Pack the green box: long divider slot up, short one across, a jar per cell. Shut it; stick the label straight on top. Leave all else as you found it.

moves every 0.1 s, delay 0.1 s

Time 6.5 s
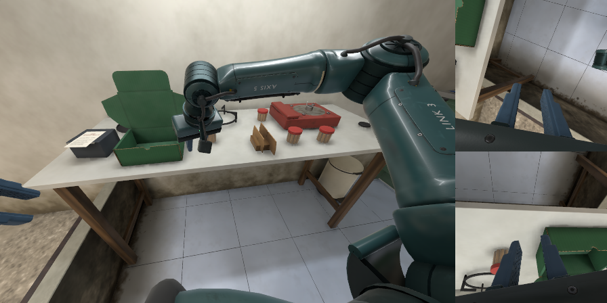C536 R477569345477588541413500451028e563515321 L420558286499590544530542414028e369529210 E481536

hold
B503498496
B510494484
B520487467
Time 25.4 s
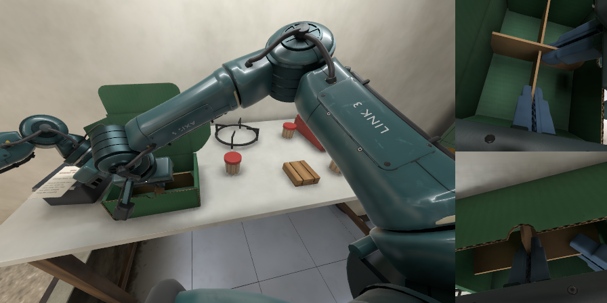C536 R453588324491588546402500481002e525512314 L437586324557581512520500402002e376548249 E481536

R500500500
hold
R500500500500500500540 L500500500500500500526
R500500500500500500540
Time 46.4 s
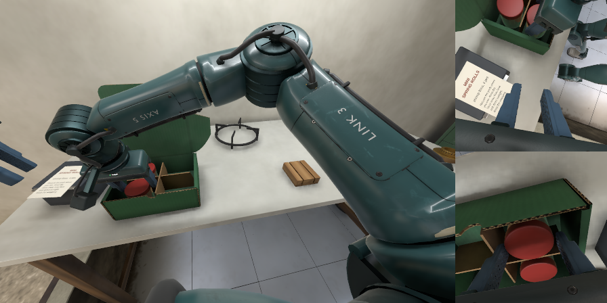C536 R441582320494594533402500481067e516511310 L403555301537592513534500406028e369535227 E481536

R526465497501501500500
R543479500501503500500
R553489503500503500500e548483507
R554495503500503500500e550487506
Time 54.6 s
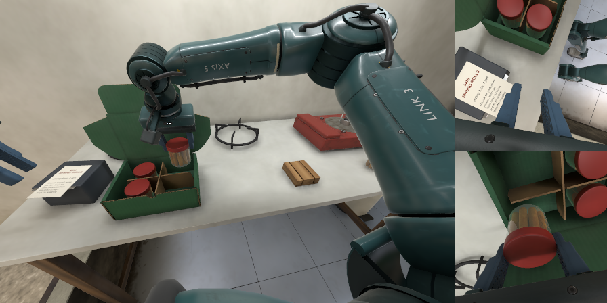C536 R465566340494594533402500482058e542507317 L403555301537592513534500406028e370535227 E481536

R495499503
hold
hold
R500508503
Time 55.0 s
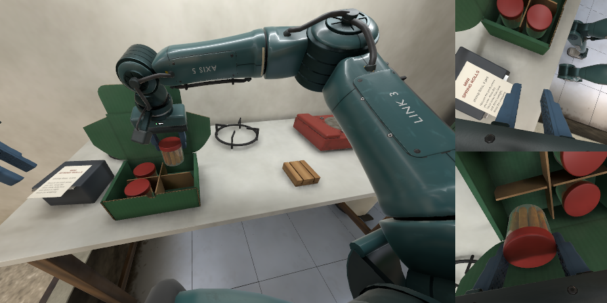C536 R461566341493594534402500481058e538508317 L403555301537592513534500406028e369535227 E481536

R500518505500501500500
R501525504
R501528502
R500531500
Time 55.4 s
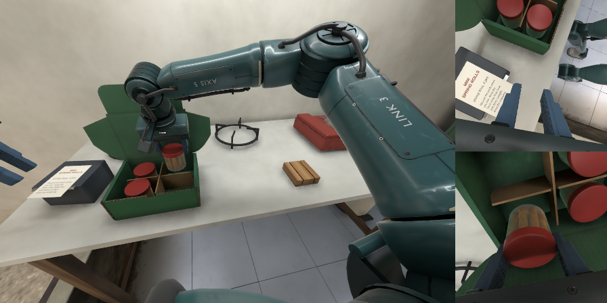C536 R461574342494594534402500482058e538511318 L403555301537592513534500406028e369535227 E481536

R500532500
R500527500
R500520500
R500511500
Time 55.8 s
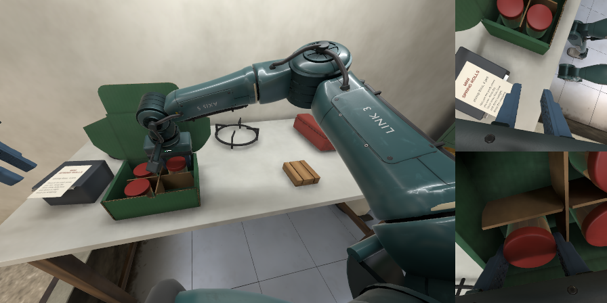C536 R461586342494594534402500482058e537516321 L403555301537592513534500406028e369535227 E481536

hold
hold
hold
R500502500499500500510
R500502500499500500509
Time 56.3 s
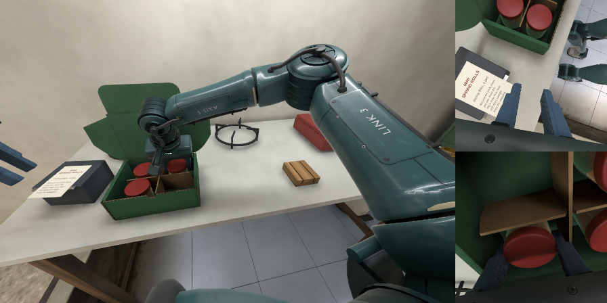C536 R461587343494594534402500482058e536517321 L403555301537592513534500406028e369535227 E481536

hold
hold
R500493499e500493497
R500482499
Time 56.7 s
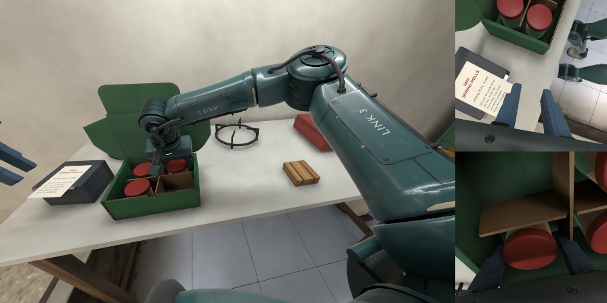C536 R461588343494594533402500482067e536518321 L403555301537592513534500406028e369535227 E481536

R501469497
R504458495
R516459492500502500500
R534472489500503500500
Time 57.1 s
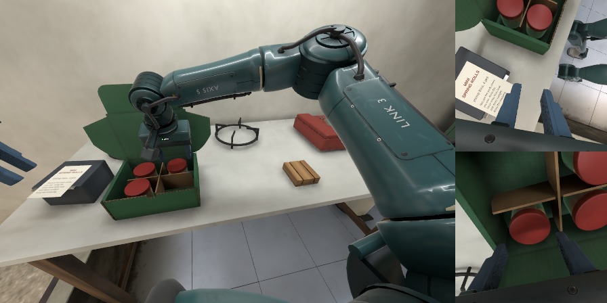C536 R462573341493594534402500482067e538512319 L403555301537592513534500406028e369535227 E481536

R548487488500504499500
R553494489500505499500
R555497491500505499500e550494493
R556498495500505500500e552497491
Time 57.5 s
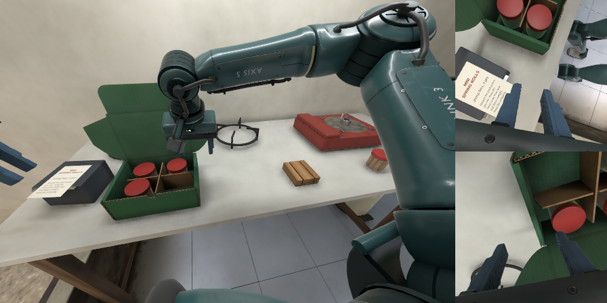C536 R482568336496594534401500488067e555506317 L403555301537592513534500406028e369535227 E481536

R555499500500505500500e552502490
R556499504500505499500e552507488
R557498506500505499500e552512485
R557498506499505499500e552516483
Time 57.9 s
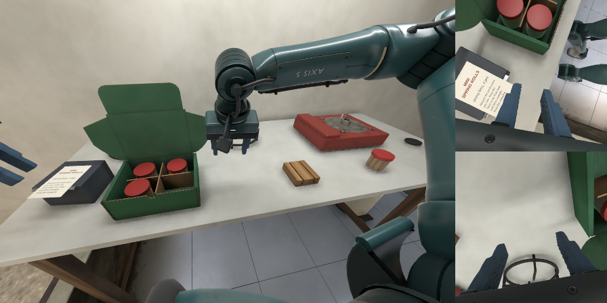C536 R505567336498594535400500495067e577507313 L403555301537592513534500406028e369535227 E481536

R556498507499505500500e549518480
R556498507500506499500
R556498507500506499500
R556498508500505499500
